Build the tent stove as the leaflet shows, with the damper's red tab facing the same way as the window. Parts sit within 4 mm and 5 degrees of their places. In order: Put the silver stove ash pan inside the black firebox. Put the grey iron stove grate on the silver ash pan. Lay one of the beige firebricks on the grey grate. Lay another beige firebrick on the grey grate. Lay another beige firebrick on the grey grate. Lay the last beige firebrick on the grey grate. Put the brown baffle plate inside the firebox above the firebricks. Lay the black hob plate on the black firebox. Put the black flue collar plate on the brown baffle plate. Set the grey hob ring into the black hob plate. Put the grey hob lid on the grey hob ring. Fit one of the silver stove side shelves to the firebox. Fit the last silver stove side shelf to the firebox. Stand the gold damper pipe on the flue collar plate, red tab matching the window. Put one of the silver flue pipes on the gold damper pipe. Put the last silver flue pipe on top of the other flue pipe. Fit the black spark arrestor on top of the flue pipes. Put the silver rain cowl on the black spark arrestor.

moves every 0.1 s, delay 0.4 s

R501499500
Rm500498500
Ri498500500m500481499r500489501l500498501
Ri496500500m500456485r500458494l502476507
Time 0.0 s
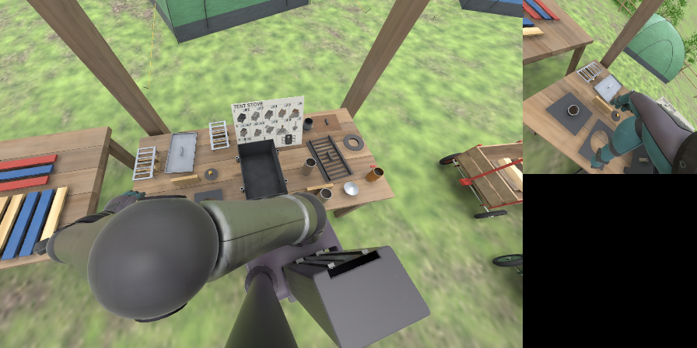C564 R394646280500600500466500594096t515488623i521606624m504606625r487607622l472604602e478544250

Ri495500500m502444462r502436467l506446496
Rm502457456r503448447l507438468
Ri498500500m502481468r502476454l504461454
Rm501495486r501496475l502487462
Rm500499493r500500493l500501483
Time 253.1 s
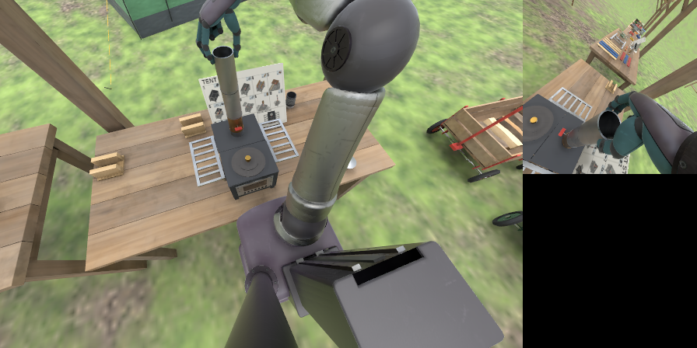C564 R472572373499600500406499466051t516514624i524579625m506579625r490543556l478542551e531531305

Rt500493500i499506500m500506500r500499503l500499503
Rt500497500r500498506l500499504
Rr500499503
Ri500499500r500500502l501498504
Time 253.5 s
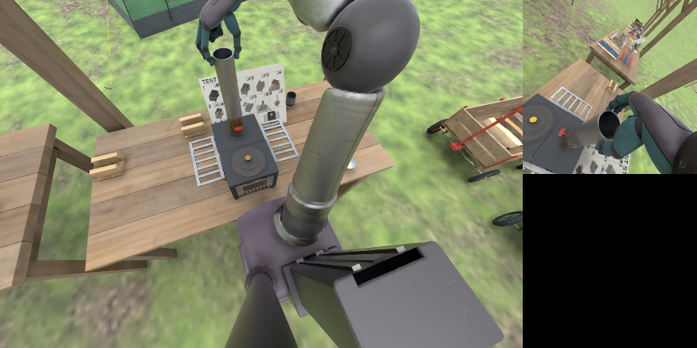C564 R472573373499600500406499466057t515510624i524582625m506582625r490543556l478542551e531531305

Rr500500502
Rl501499503
R501497499r500500502
R501486499r500500502
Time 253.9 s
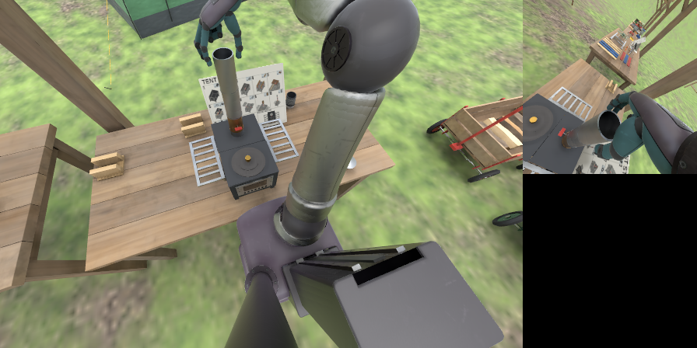C564 R472573373499600500406499466069t515505624i524588625m506588625r490541561l478541555e531531305

R503474501500501500500r500500502l500500501
R512469513500506500500
R523472527500514500500
R534485541500520500500r500499501
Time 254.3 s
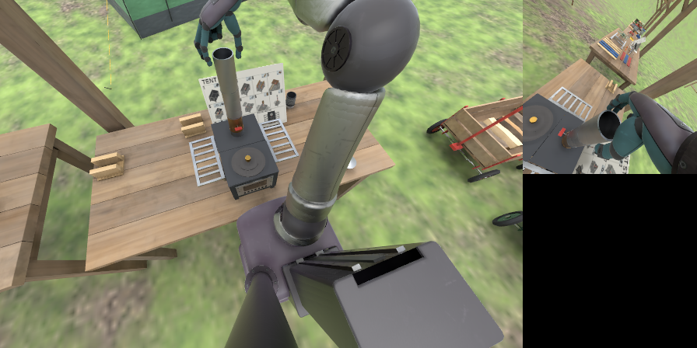C564 R472572373499600500406499466068t515505624i524588625m506588625r490541564l478539559e531531305

R540500549500524500500
R541515551500525500500
R540527549500525500500
R539535547500524500500
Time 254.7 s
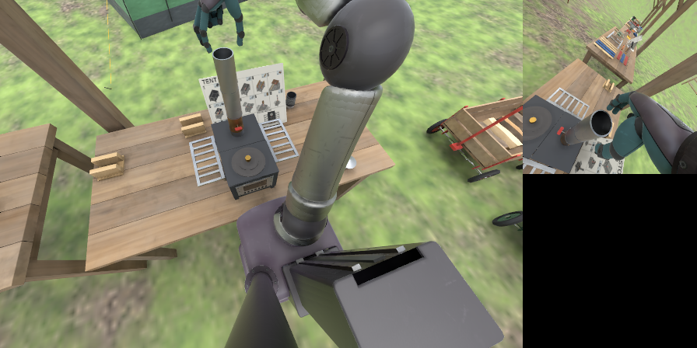C564 R475564377499600500404499472068t515505624i524588625m506588625r490541565l478539560e531532308

R537539546501524500500
R537541546501523499500
R537541546501523499500
R537541545500523500500
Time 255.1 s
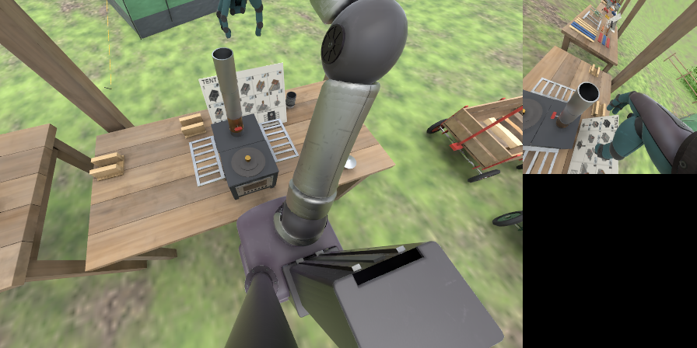C565 R487567393499600500400499498068t515505624i524588625m506588625r490540566l478539560e533535313

R537540545500523500500
R536540545500523500500
R536540545501523499500
R536541545501523499500
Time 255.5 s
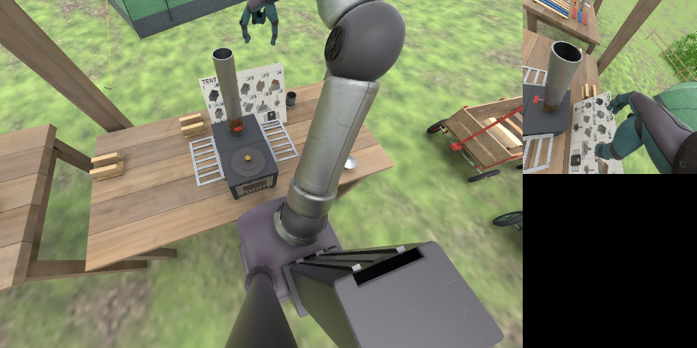C565 R498580409500600500403500524068t515505624i524588625m506588625r490540566l478539560e536538318

R536541545501523500500
R536541545501523500500
R536540546501523500500
R536540545500523500500
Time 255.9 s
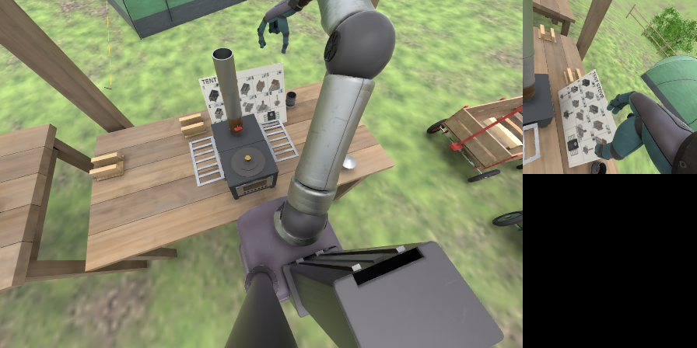C565 R510593424500600500412500548068t515505624i524588625m506588625r490540566l478539560e539543325

R535541545500523499500
R535542545500522499500
R534544543501521499500
R530549538501519500500
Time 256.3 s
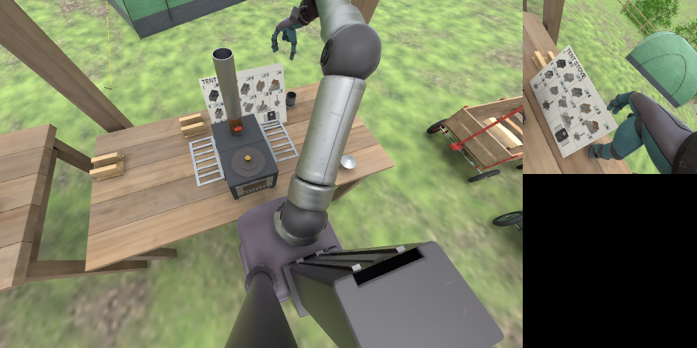C565 R521606439500600500428500569068t515505624i524588625m506588625r490540566l478539560e540551334

R525555532501517500500
R518561523501512500500
R512566516501509500500
R509568510
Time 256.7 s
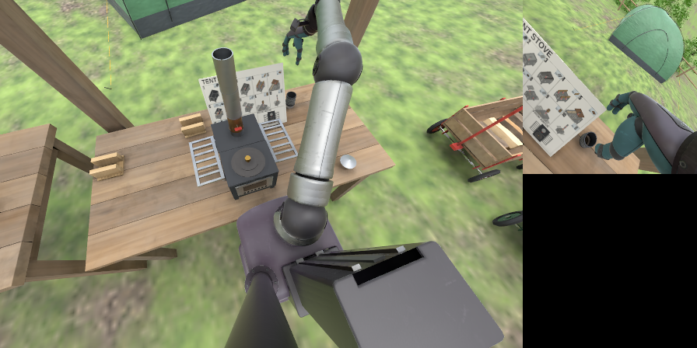C565 R533620454500600499447501585068t515505624i524588625m506588625r490540566l478539560e541564345

R507568507500504500500
R505561505500503500500
R503551504500503499500
R502533502
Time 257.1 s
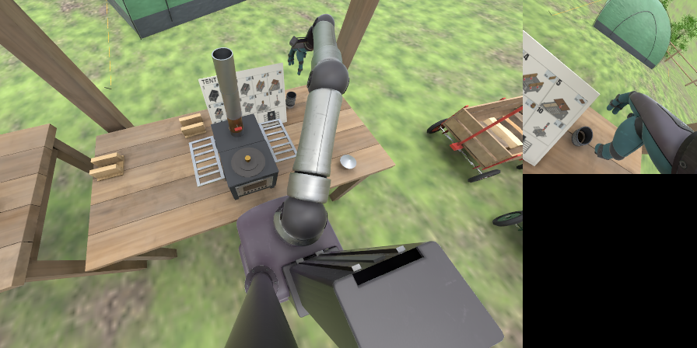C565 R540642464500600500462500592068t515505624i524588625m506588625r490540566l478539560e542579353

hold
hold
hold
hold
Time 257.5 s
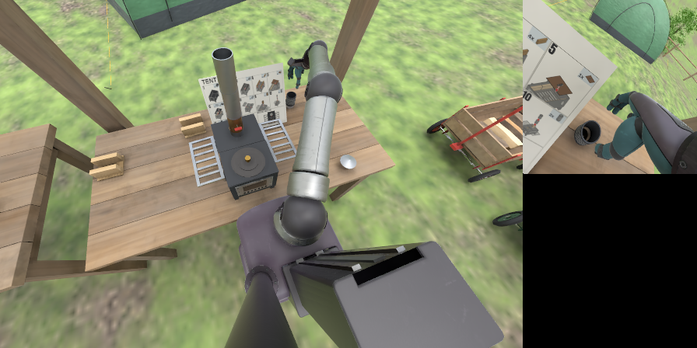C565 R541662465500600499465501594068t515505624i524588625m506588625r490540566l478539560e543589356

hold
hold
hold
R499498499
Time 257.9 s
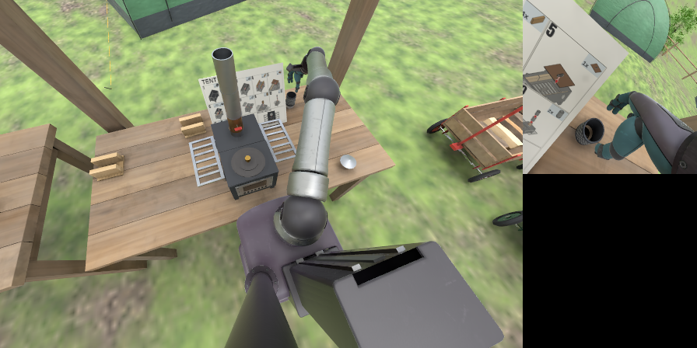C565 R542664466500600500466500594068t515505624i524588625m506588625r490540566l478539560e543590356

R498498499
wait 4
R500508499
R500518499501500501500
R500529499
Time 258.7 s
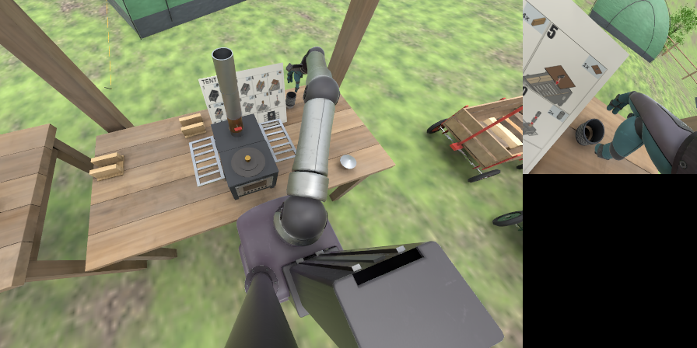C565 R541664466501600500466500594068t515505624i524588625m506588625r490540566l478539560e542590356

R501534499
R500533499
R500529499
R500523499
R500518499
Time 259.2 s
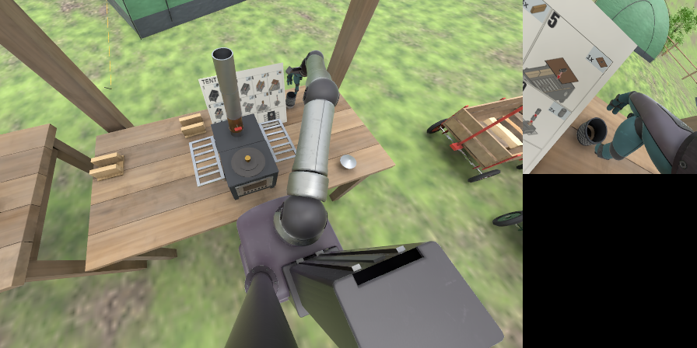C565 R541669466500600500466500594068t515505624i524588625m506588625r490540566l478539560e543592357

R500511499
hold
hold
hold
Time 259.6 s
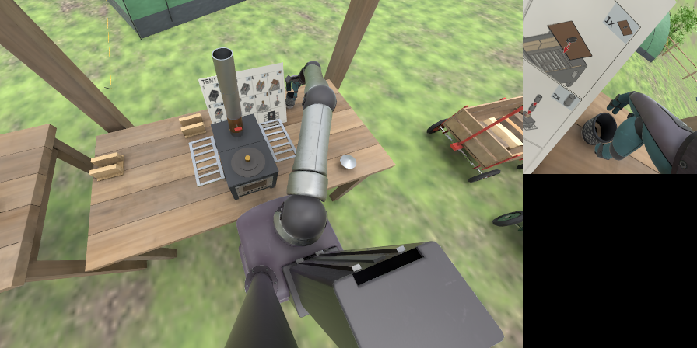C565 R541680466500600500466500594068t515505624i524588625m506588625r490540566l478539560e544600358

hold
Rt500506500i500495500m500495500
hold
Ri500495500m500495500
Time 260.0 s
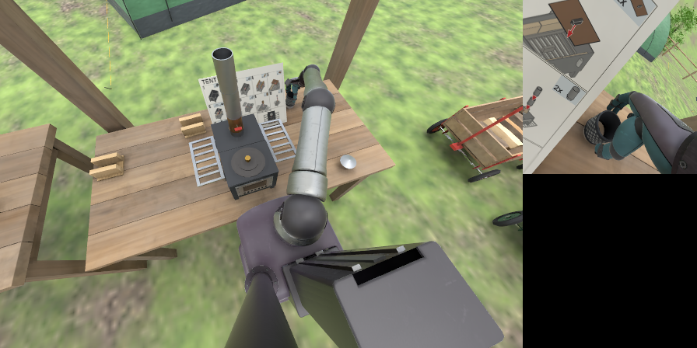C565 R541682466500600500466499594068t515505624i524588625m506588625r490540566l478539560e544601358

Rt500505500i500495500m500495500
Rt500504500i500495500m500495500
Rt500504500i500495500m500495500
Rt500504500i500498500m500498500
Rt501516498i499494499m500494498r500501498l501500498
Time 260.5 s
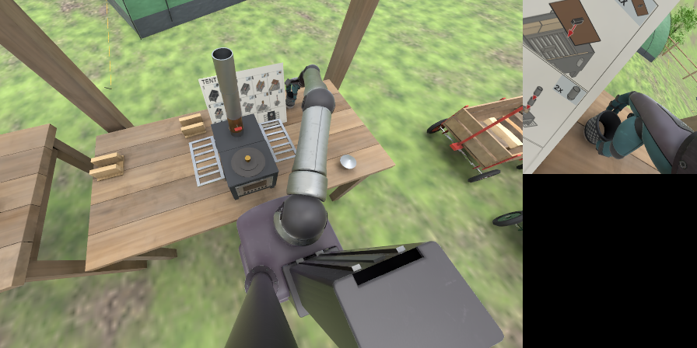C565 R541682466500600500466499594056t515511624i524582625m506582625r490540566l478539560e544601358

Rt501527495i499489498m500489497r500500497
Rt502530494i499487498m500487496l501501497
Rt502530494i499485498m500485497r500500497
Ri499484498r500500497l501501497
hold
Rt502530493i498485498m499485496r500500497l500500498
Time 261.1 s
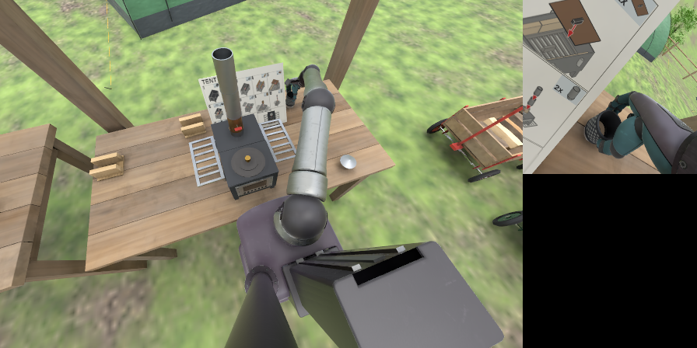C565 R541682466500600500466499594051t515514624i524579625m506580625r490540564l479539558e544601358

Rl500500498
hold
Rt503530493r500501497l500501498
hold
R499491499
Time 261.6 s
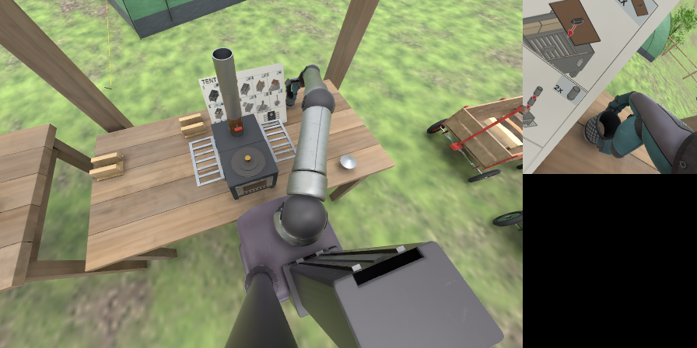C565 R541682466500600500466499594050t515514624i525579625m507579625r490540560l479540555e544601358

R499478499r500501499l500501499
R499460498
R499444497
R498434496500499500500t502530493r499501499
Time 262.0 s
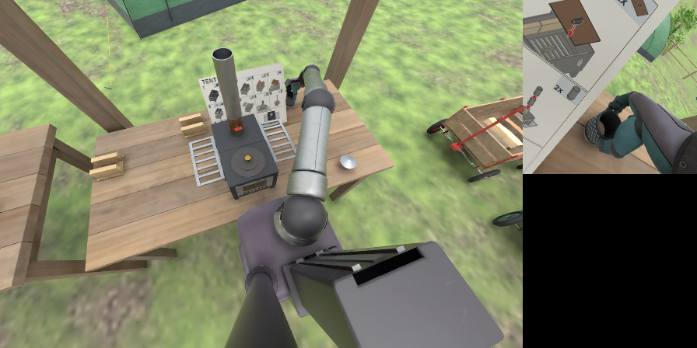C565 R541682466500600500466499594050t515514624i524579625m506579625r490541557l478541552e544601358

R497429495
R496427494500498500500
R496426494
R496426494
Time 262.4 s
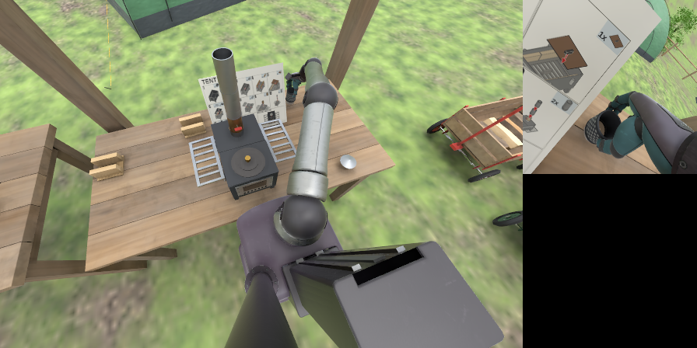C565 R541672466500600501466499594050t516514624i524579625m506579625r490542557l478542551e543594357

R496426494500499500500
R496426494500498500500
R496427493
R492429488500496500500
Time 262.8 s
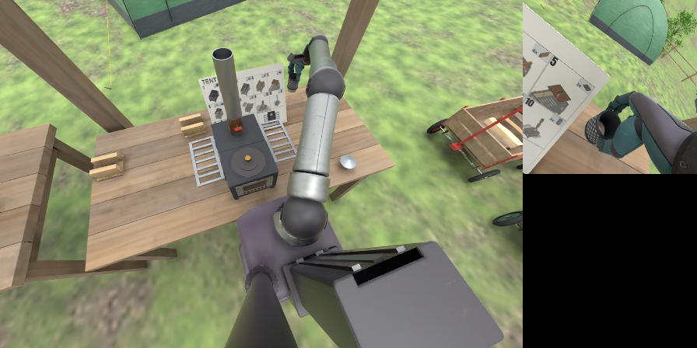C565 R540649465500600501464499593050t516514624i524579625m506579625r489542556l478542551e542581353

R486432481500494500500
R479438472500491500500
R473445463499489500500
R468451457499487500500
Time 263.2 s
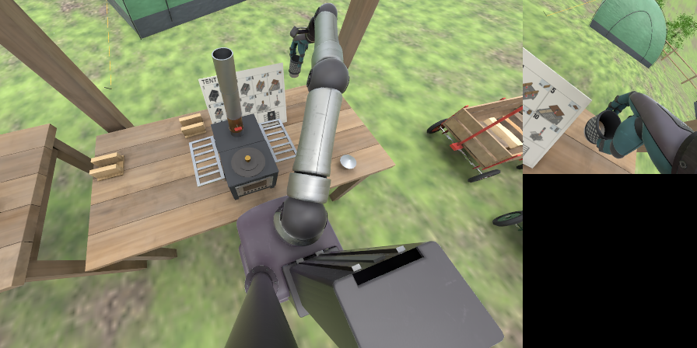C565 R539626463500600501463499593050t516514624i524579625m506579625r489542556l478542551e541574351

R465455453500485500500
R463457452500485500500
R463458451500484500500
R463458451499484500500t501530493r500501500
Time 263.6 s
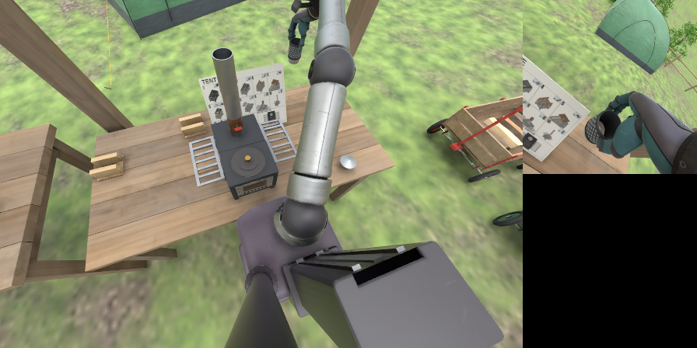C565 R534606456500600501455499589050t516514624i524579625m506579625r489542556l478542551e539564345

R463459451499484500500
R464459451499485500500
R463458451500485500500
R464458452500485500500
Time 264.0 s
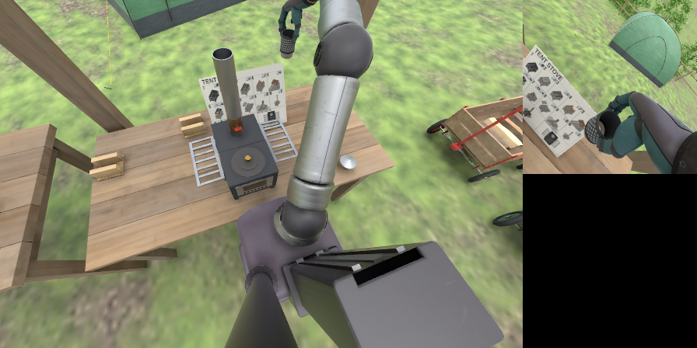C565 R521590439500600501439499579050t516514624i524579625m506579625r489542556l478542551e536546330

R463458452500484500500
R464459452499484500500
R464458452499484500500
R465458451500485500500
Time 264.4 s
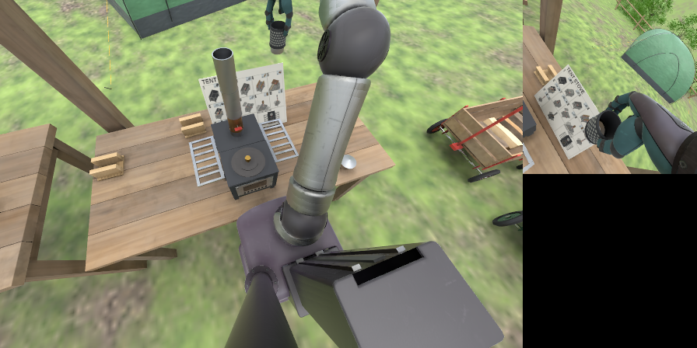C565 R509577424500600500427500568050t515514624i524579625m506580625r490543556l478542551e534538319

R464458451500485500500
R463460451500484500500
R463462450499484500500
R462469449499483501500
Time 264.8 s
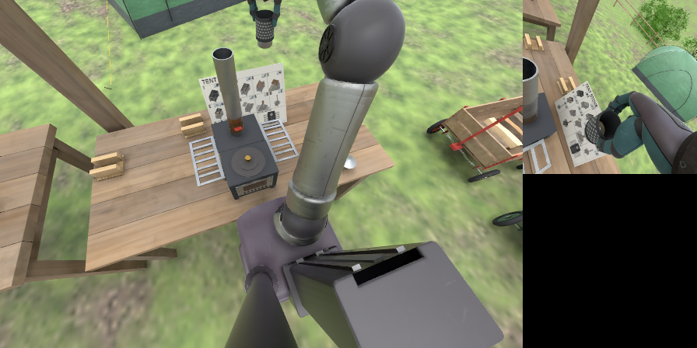C565 R499565410500600500417500556050t515514624i524579625m506580625r490543556l478542551e532534312

R460479446499483501500
R461489448500483500500
R466495453500485500500
R475498465500489500500
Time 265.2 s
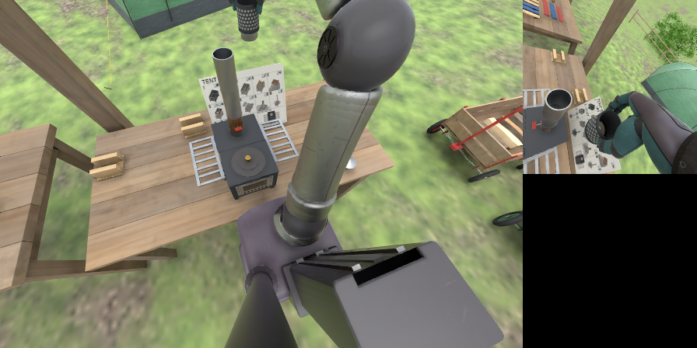C564 R487552395501600501409500541050t515514624i524579625m506580625r490543556l478542551e530531305

R486499480
hold
hold
R501499498
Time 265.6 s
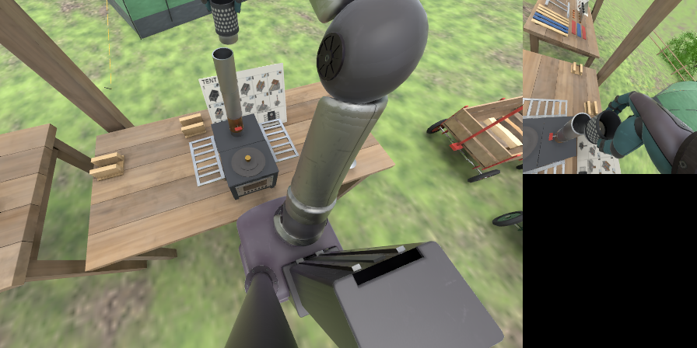C564 R475547378500600500403500523050t515514624i524579625m506580625r490543556l478542551e528528298

hold
hold
R503501499500499501500
R505503499499499502500
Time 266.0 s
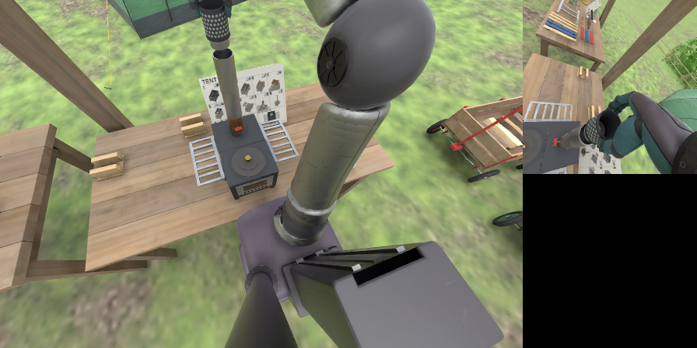C564 R471547373500600500402500518050t515514624i524579625m506580625r490543556l478542551e528527295

R505508498
R504512498
R502514499
R501513499
R501511499
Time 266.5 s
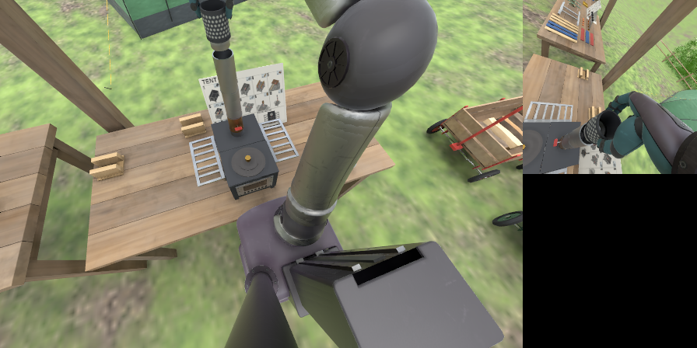C564 R472548373499600500401499517050t515514624i524579625m506580625r490543556l478542551e528527295

R501509499
R501506499
hold
hold
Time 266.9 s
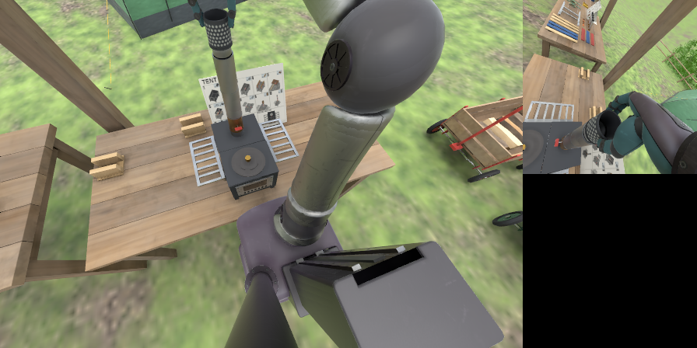C564 R472552373499600499401499517050t515514624i524579625m506580625r490543556l478542551e528527293

hold
hold
hold
R502500498
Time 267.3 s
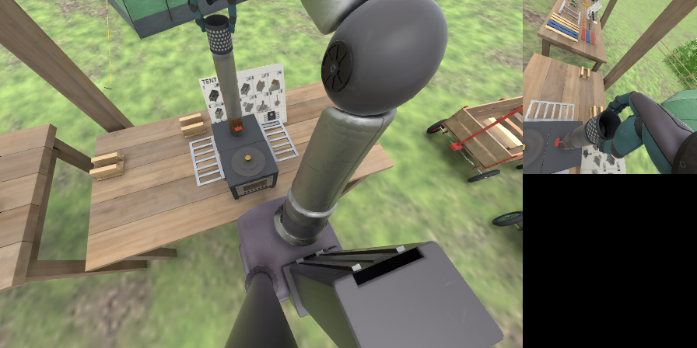C564 R472554373499600499401499517050t515514624i524579625m506580625r490543556l478542551e528527292

hold
hold
R502499499
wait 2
R501502499
R501505499t503530493i498484497m501485496
R501507499
R501508500t502523496i498488498m501489497
